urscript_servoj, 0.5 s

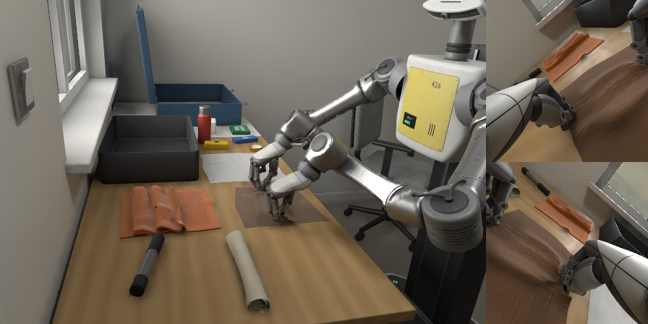R joints 39 37 -56 123 19 -93 72, 582 -105 16, 0 1 -100, 100 2 0, 0, tips 19 51 131, 24 60 136, 6 55 133, -11 47 60. L joints 49 43 -67 121 25 -84 79, 597 98 16, 0 -1 -100, -100 7 0, 0, tips 19 -54 133, 28 -56 136, 4 -36 126, -11 -46 60. Torso joints 642. Base. Camera 953 1004 551, -24 -90 -36, -97 24 5
servoj([0.6819, 0.6394, -0.9706, 2.1381, 0.3290, -1.6312, 1.2511]) # right
rq_move(255) # right
set_thumb([0.019, 0.051, 0.131]) # right
set_index([0.024, 0.060, 0.136]) # right
set_middle([0.006, 0.055, 0.133]) # right
set_ring([-0.011, 0.047, 0.060]) # right
servoj([0.8585, 0.7541, -1.1647, 2.1090, 0.4410, -1.4735, 1.3813]) # left
rq_move(255) # left
set_thumb([0.019, -0.054, 0.133]) # left
set_index([0.028, -0.056, 0.136]) # left
set_middle([0.004, -0.036, 0.126]) # left
set_ring([-0.011, -0.046, 0.060]) # left
set_torso([0.642])
set_base([0.000, 0.000, 0.0000])

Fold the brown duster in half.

servoj([0.6747, 0.6396, -0.9751, 2.1348, 0.3216, -1.6245, 1.2507]) # right
set_thumb([0.018, 0.050, 0.131]) # right
set_index([0.024, 0.055, 0.134]) # right
set_middle([0.007, 0.057, 0.133]) # right
set_ring([-0.011, 0.046, 0.065]) # right
servoj([0.8550, 0.7530, -1.1674, 2.1099, 0.4279, -1.4718, 1.3848]) # left
set_thumb([0.023, -0.086, 0.114]) # left
set_index([0.019, -0.034, 0.126]) # left
set_middle([0.005, -0.036, 0.126]) # left
set_ring([-0.012, -0.047, 0.060]) # left
set_base([0.000, 0.000, -0.0002])
